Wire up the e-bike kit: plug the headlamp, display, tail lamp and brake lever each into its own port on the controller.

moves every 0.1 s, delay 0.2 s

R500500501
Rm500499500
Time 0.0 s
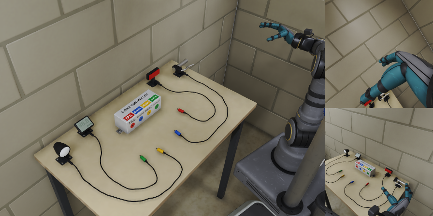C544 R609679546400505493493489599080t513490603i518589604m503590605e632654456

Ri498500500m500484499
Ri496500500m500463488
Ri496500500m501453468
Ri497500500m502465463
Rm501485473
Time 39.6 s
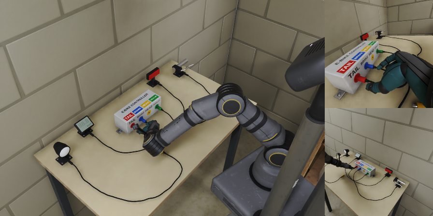C544 R486752477441562551565500576028t513511605i513568606m506536559e557676439

R546504462499495500500
R545505463499495499500
R541508466500496499500
R535510471500497499500
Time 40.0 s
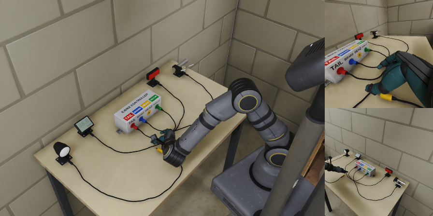C544 R501752463438563546560500580031t513509605i513569606m506537562e565667434

R526510479499498500500
R518508486499498500500
R509504493
R504502497
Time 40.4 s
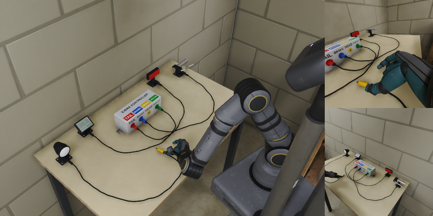C544 R513755453436563544556500583031t513509605i513569606m506537562e570664430

hold
hold
hold
R496502504t500504500i500498500
R491506507t500506500i500496500
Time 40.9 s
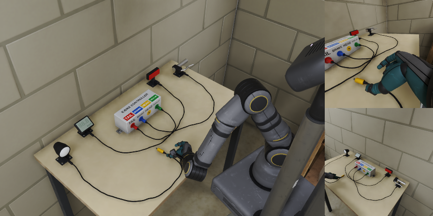C544 R514756452436563543556500583031t513509605i513569606m506537562e570663430

R484511512i500495500
R480515515500500499500t500505500i500495500
R481517515t500504500i500494500
R484516512t500504500i500494500
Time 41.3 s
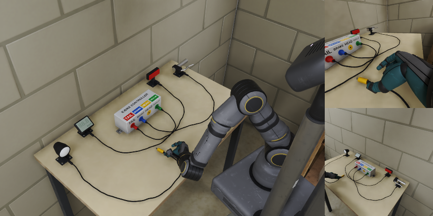C544 R511758454436564543556500583024t513514605i513565606m506537562e567665431

R489514508t500504500i500494500
R492512506t500504500i500494500
R496508504t500505500i500494500
Rt499505500i500494500
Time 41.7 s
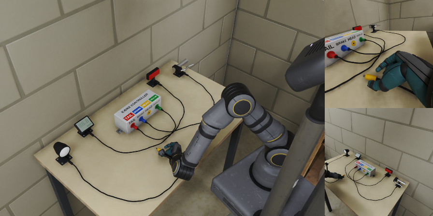C544 R505764458437564543556499583016t513519605i513558606m506537562e561671433

Rt499505500i500494500
Rt499505500i500493500
Rt499506500i501493500
Rt499506499i501493499
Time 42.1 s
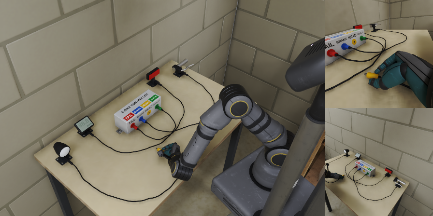C544 R504765459436564543556499583007t513524605i513551606m506537562e559672433

Rt499504498i501495498
Rt500508497i502491496m500500499
Rt500510497i502490496m500500497
Rt500507498i501494498
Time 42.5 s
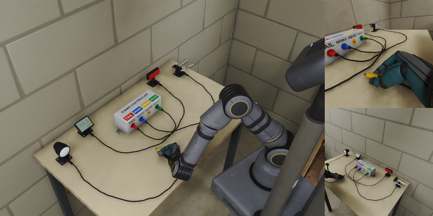C544 R504766459436564543556500583004t514525605i513548606m506537562e559672433

Rt499505499i500496499m500500497
R501499501t500508498i501494498m500500497
R500494503499501500500t500509497i501492497
R500487506i501491497m500500497
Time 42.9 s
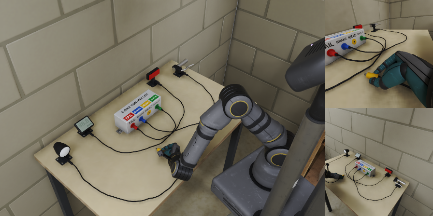C544 R504766459436564543556500583004t514526605i514548606m506537558e559672433

R501476514500503500500
R502469523500503501500t501509498m500500498
R502472537500505501500m500500498
R502480550500505501500
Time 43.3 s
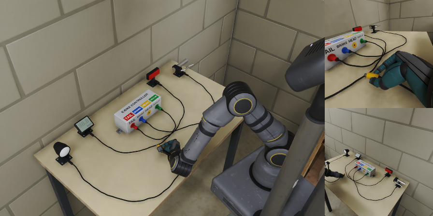C544 R504760461437564544558500582003t513526604i513548606m506537555e562670434

R502490560500506500500
R502496563500505500500
R500500559500505500500t501510497i502490496m500501499
R497504552500504500500t501511497i502488496
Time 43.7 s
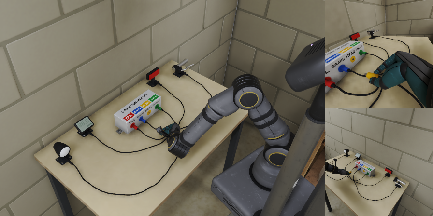C544 R505754479440564548563500578003t513526605i513548606m506537554e568666437

R491508541t501513496i502487495
R486511532t501515495i502485494
R484511522t502517494i503484493
R487509515t502518493i503482492
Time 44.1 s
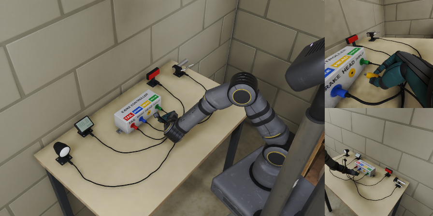C544 R503756496442564550566500575004t513526604i513547606m506538553e566669444

R492505508t502518494
Rt501513496i501487495
Rt502508498i498491497
hold
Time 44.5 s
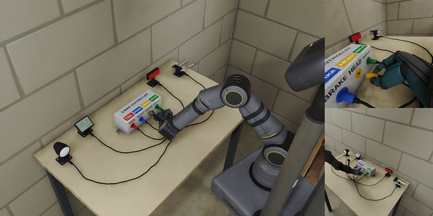C544 R498759501442564550566500575003t512527604i518547606m506538553e562673447

Rt503508498
Ri501491497
hold
R498499503500501500500
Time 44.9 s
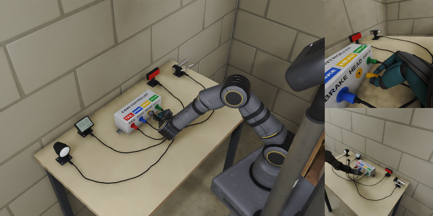C544 R498759501442564550566500575004t514526605i514548606m506538553e562674447

R496499505499503499500
R494500506
R495500506499503499500
R495500505
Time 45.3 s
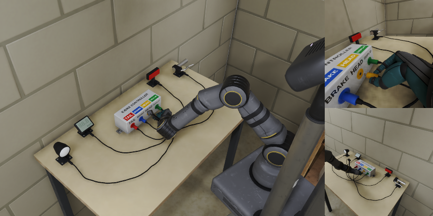C544 R497759502444565551567500574004t514526605i514548606m506538553e561674447

R496499505
R495499503
R496499502
Rt502510497i501490496
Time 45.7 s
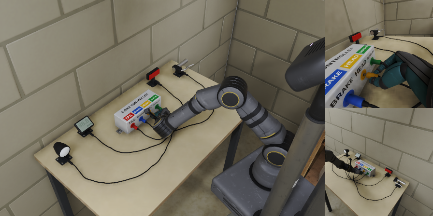C544 R495759504445565552569500573004t514526605i514548606m506538553e560676448

R498500502t503511497i502488496
Rt503513496i502487495
Rt503515495i502485494
Rt503516495i502483493
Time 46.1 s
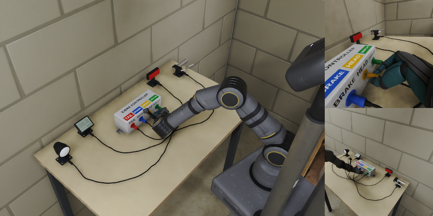C544 R495759504445565552569500573004t514527604i514548606m506538553e560677448

Rt503518494i503482492
Rt503521492i504479490
R498500502t505531485i506470482
R497500501t505532483i505468479
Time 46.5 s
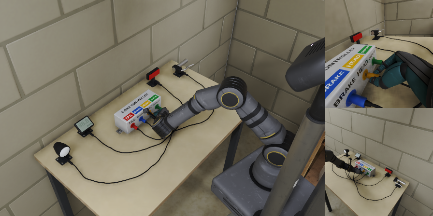C544 R495759504445565552569500573003t514527604i515548606m506538553e559677448

R497500501t506533483i506467480
Ri507468480
hold
hold
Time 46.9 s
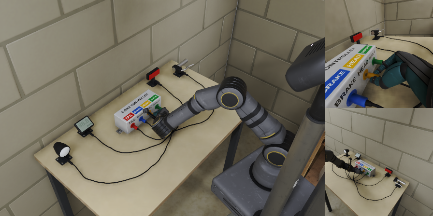C544 R494759504445565552569500573002t513528604i513547606m506538553e559677448

R496500503
R494500504
R493500505
R492500505
R490500505
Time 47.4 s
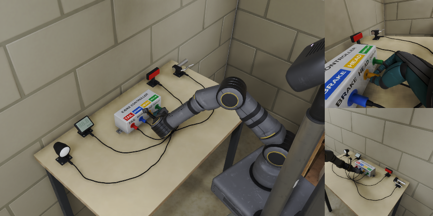C544 R494759504445565552569500572002t513528604i513547606m506538553e559677448

R489500505
R491501504
Rt504531483
hold
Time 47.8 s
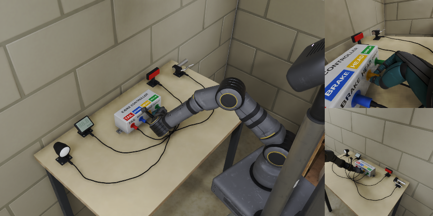C544 R492759505445566552569500572001t513529604i513548606m506538553e558678449

hold
hold
R497501502t505523490i506472486
R500501502t502508498i502490497
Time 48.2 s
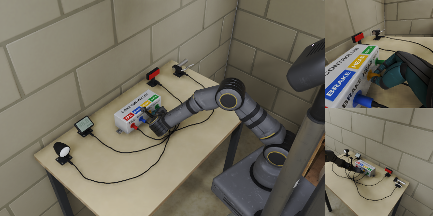C544 R492758505445565552569500572001t511530603i513549606m506538553e558678449

R502501502t500499500i500501500
R504501501t500499500
Rt500499500i500501500
R503500501t500499499i500502499
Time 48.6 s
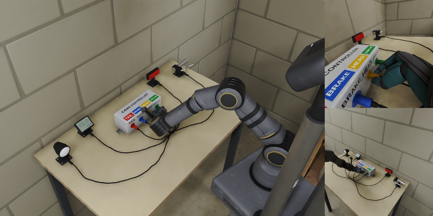C544 R492758505445565552569500573003t511528604i513551606m506538553e559678449

Rt499496499i499506499m500500501
Rt500494500m500501503
Rt501494501m500499505
Rt501495501i500503500m500497505
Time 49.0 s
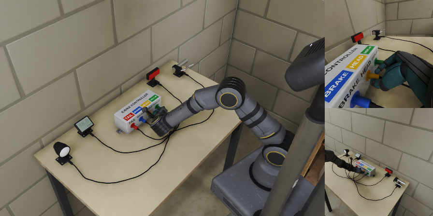C544 R493759505445565552569500573009t511524603i513554605m506538553e559677449

R501499500t501492501i500507500m499499505
Rt501488500i501512500m499500504
R502499499t500491500
R503498498t500495500i500506500m500500502
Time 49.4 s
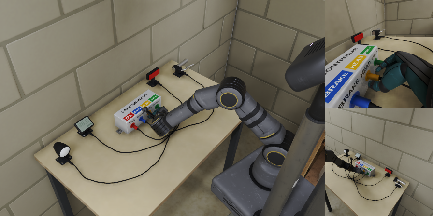C544 R493758505445565552569500573020t512516605i512561605m505536560e559677449

R505495496
R509490493
R515483487
R521475481
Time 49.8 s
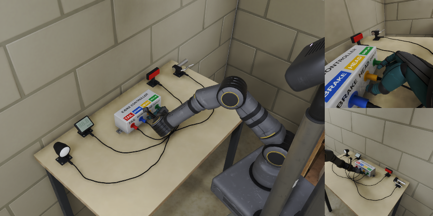C544 R494758504445565552569500573031t512509605i513569605m505536562e560676448

R527469475501500501500
R530466473502500502500
R531467472503500503500
R529470474503500503500
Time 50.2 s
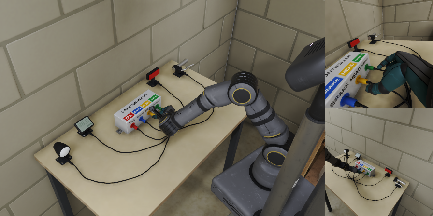C544 R502749497444564552568500573031t512509605i513569605m505536562e566669444

R523476480
R516483487501501501500
R508491493
hold
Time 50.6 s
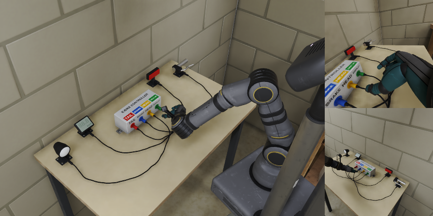C544 R511739488442561554568500573031t512509605i513569605m505536562e578660437

R501499500500500500500
hold
hold
hold
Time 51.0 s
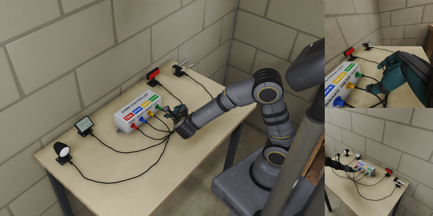C544 R512737487442561554568500573031t512509605i513569605m505536562e581659435

R500500501
hold
hold
hold
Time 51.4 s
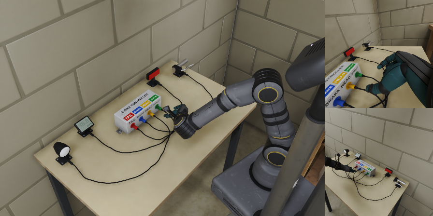C544 R512737487442561554568500573031t512509605i513569605m505536562e581659435

hold
hold
hold
hold
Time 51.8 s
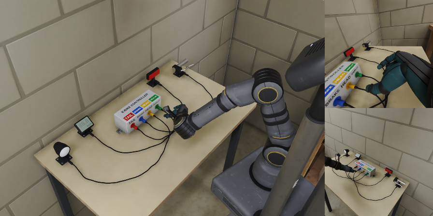C544 R512737487442561554568500573031t512509605i513569605m505536562e581659435

done
